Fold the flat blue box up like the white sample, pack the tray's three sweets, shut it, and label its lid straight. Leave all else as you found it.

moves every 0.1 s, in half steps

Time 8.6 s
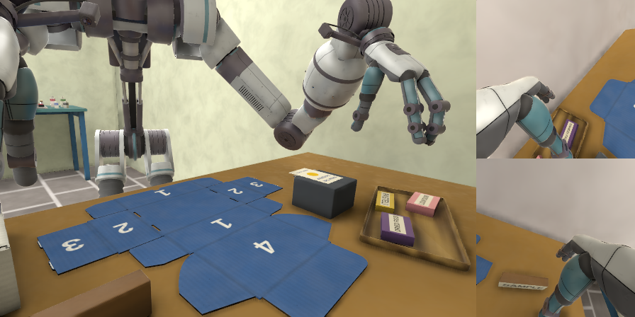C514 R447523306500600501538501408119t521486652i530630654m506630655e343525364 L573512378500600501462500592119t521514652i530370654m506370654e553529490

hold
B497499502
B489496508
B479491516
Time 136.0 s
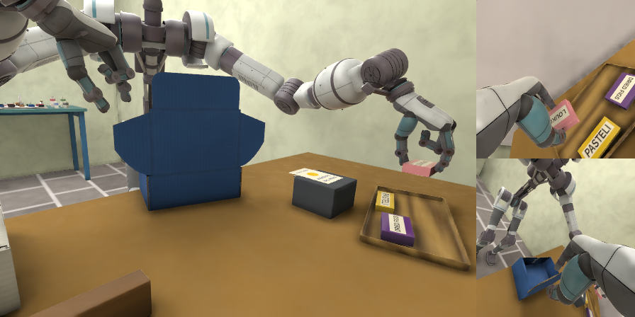C514 R440503384530594519533471590023t521528653i522588655m509555593e344487421 L615535411512599511431500573033t522479653i522405655m509444578e557501532

L425480535501530502500
L415492541501536502500
L409498542499540503500
L405502544499540503500e514508580
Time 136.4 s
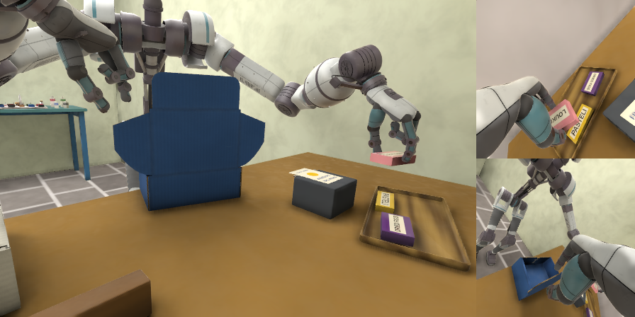C514 R440503384530594519533471590023t521528653i522588655m509555593e344487421 L598532418515599507451501587033t522479653i522405655m509444578e560504547

L405502544501540502500e514500576
L405502544501540502500
L405502544502538503500
L405502544502538503500
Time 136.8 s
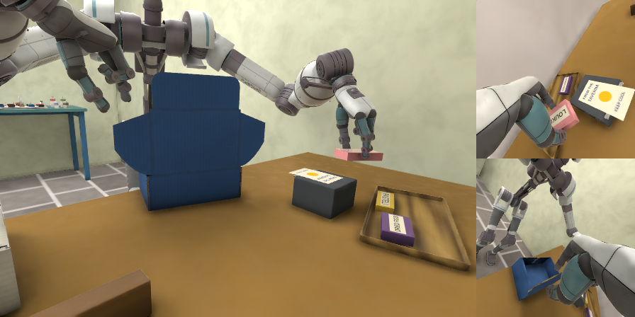C514 R440503384530594519533471590023t521528653i522588655m509555593e344487421 L579532428517599504477500597033t522479653i522405655m509444578e562504562

L405502544499540503500
L405502544499540503500
L405502544502540503500
L407500543502540503500
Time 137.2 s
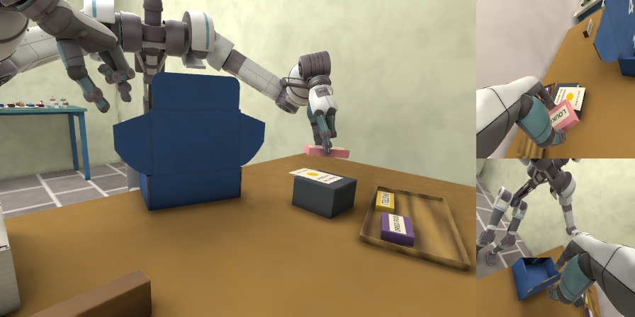C514 R440503384530594519533471590023t521528653i522588655m509555593e344487421 L560532436517599499505500600033t522479653i522405655m509444578e564503573

L407502543501540502500
L406502542501540502500
L406502539501538502500
L404502531500536504500
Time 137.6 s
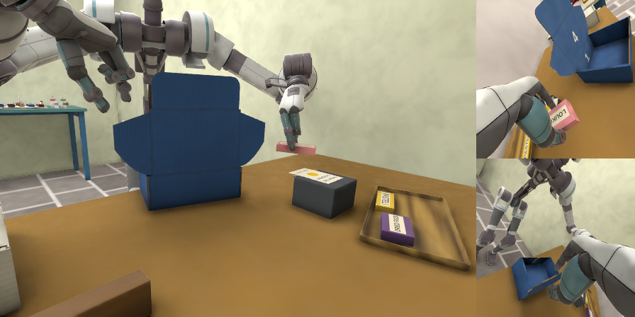C514 R440503384530594519533471590023t521528653i522588655m509555593e344487421 L541533445516599495532500595033t522479653i522405655m509444578e565501580

L403502522500536504500
L403502510501536502500
L403502503501534502500
L401502493501532502500
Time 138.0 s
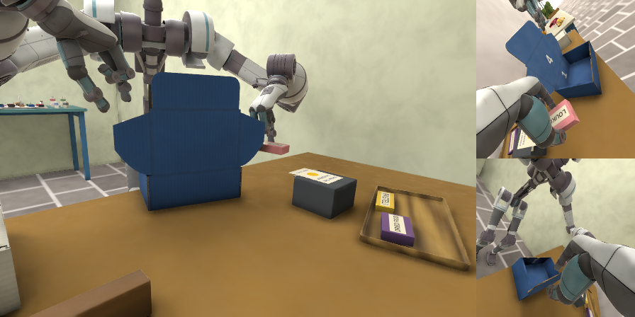C514 R440503384529594519533471590023t521528653i522588655m509555593e344487421 L521533448514599491554500584033t522479653i522405655m509444578e563503578

L400502486501530502500
L399502478501528502500
L401502469501528502500
L400502460500528500500
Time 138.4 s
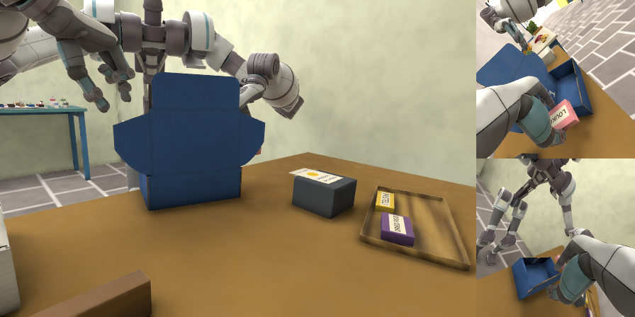C514 R440503384529594519533471590023t521528653i522588655m509555593e344487421 L500534444511599489571500571033t522479653i522405655m509444578e559510564

L399502454500526500500
L398502453500524500500
L399500454500524500500
L401502453498524501500
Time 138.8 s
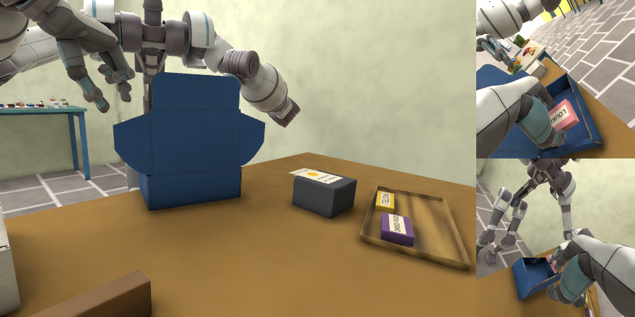C514 R440503384529594519533471590023t521528653i522588655m509555593e344487421 L479534435510599488582499557033t522479653i522405655m509444578e550516545

L405504453499524503500
L421518455501520502500
L440530457500514500500t499491499
L468550463
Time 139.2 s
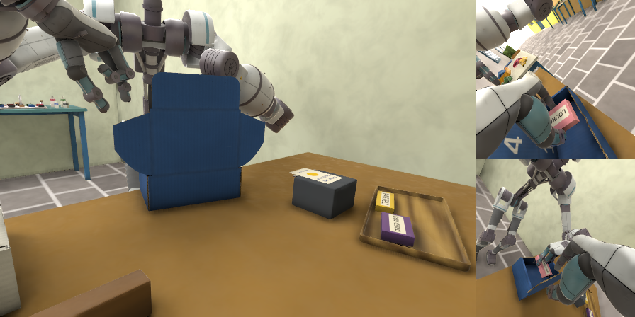C514 R440503384529594519533471590023t521528653i522588655m509555593e344487421 L464537426507599487589499545033t522479653i522405655m509444578e541520529

L487562471498502501500
L500568481
L503566489
L503560493
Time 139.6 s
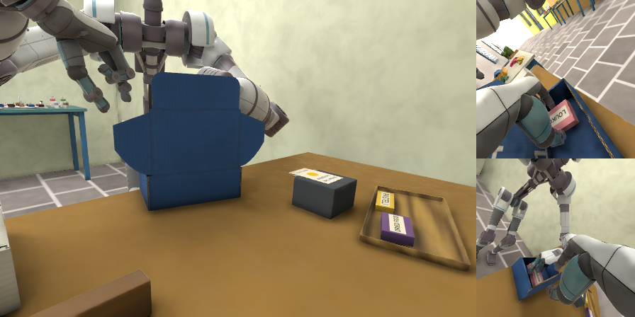C514 R440503384529594519533471590023t521528653i522588655m509555593e344487421 L461551420507599487590500544033t521479653i522405655m509444578e537524529

L501550497
L502534499
L501522502
L501510502
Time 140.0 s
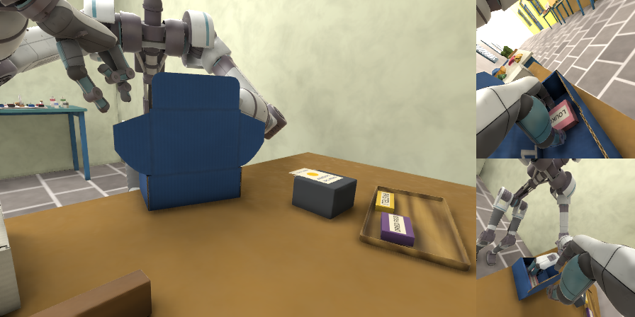C514 R440503384529594519533471590023t521528653i522588655m509555593e344487421 L461559420507599486590500544033t521479653i522405655m509444578e535527532

hold
hold
L500500500t501493499i501507499
Lt500498500i500502500
Lt500501500i500499500
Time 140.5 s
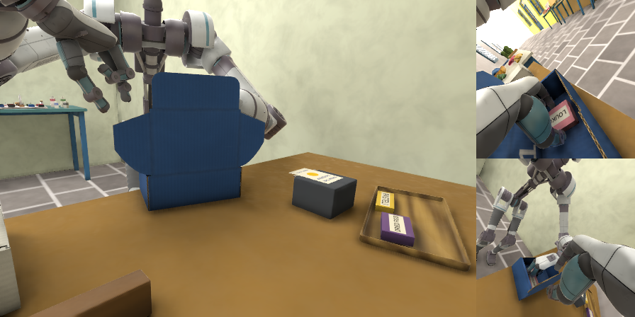C514 R440503384529594519533471590023t521528653i522588655m509555593e344487421 L461560420507599486590500544034t521479653i522405655m509444578e535527532

hold
Lt500501500i500499500
Lt500501500
Lt500503500i500497500
Lt500507500i500494500m500501504
Lt501506500m500500507
Lm500500507
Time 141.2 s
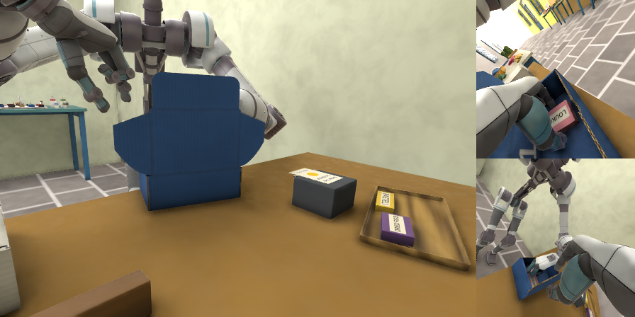C514 R440503384529594519533471590023t521528653i522588655m509555593e344487421 L461560420507599486590500544045t521486653i521398655m509445584e535527532

Lm500500508
Lm500500507
Lm500501505
Lm500500503
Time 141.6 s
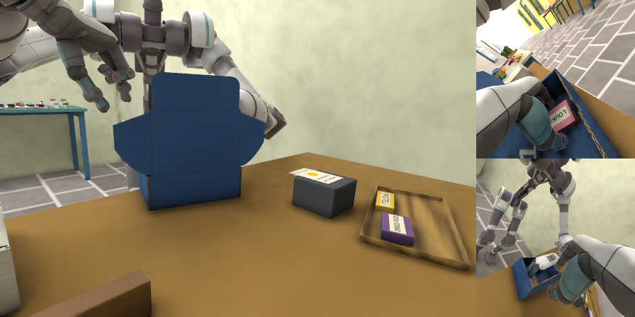C514 R440503384529594519533471590023t521528653i522588655m509555593e344487421 L461560420507599486590500544045t522487653i521397655m509446592e535527532

hold
L500494500m500500501
L500486500
L498462501
L499438506
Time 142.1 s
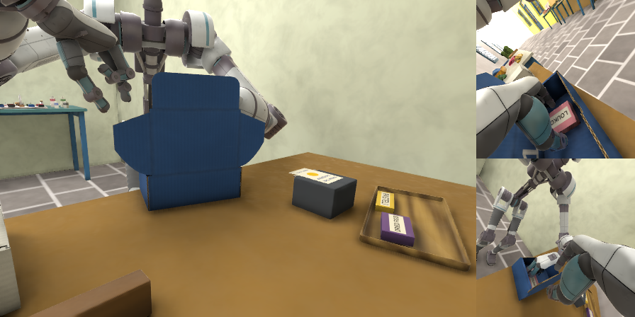C514 R440503384529594519533471590023t521528653i522588655m509555593e344487421 L461556420507599486590500544045t522487653i521397655m509446593e536526531

L501418509
L508412514
L526418524500496500500
L546436533500492500500
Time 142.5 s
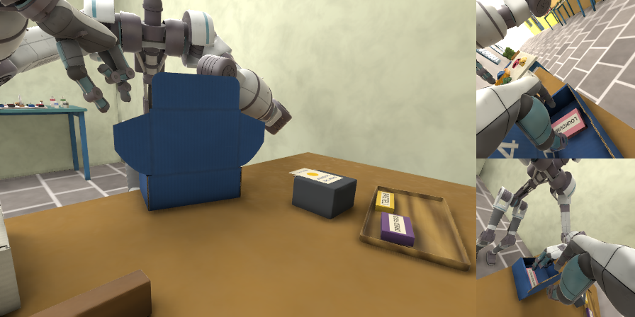C514 R440503384530594519533471590023t521528653i522588655m509555593e344487421 L463539423507599486589500545045t522487653i521397655m509446593e540521529

L573462542501484502500
L589484549501480502500
L601496553502476499500
L601498553502476499500
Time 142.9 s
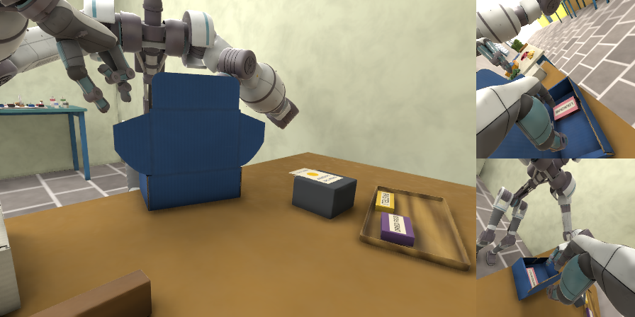C514 R440503384530594519533471590023t521528653i522588655m509555593e344487421 L480534433509599487583500556045t522487653i521397655m509446593e550516544

L600498551500476500500
L599500550500476500500
L598498548502476499500
L596498544502476499500
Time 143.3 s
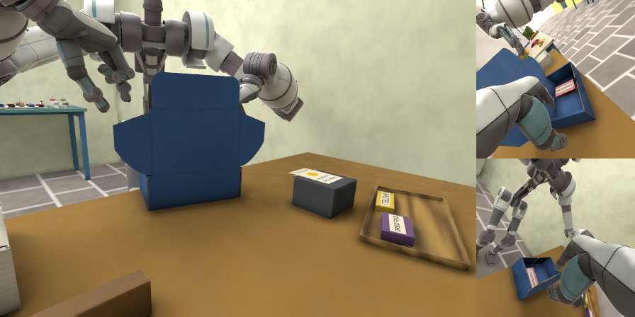C514 R440503384530594519533471590023t521528653i522588655m509555593e344487421 L501533443511599489572500570045t522487653i521397655m509446593e559510564

L592498535500474500500
L587498524500472500500
L582498511500470500500
L577500499502468499500
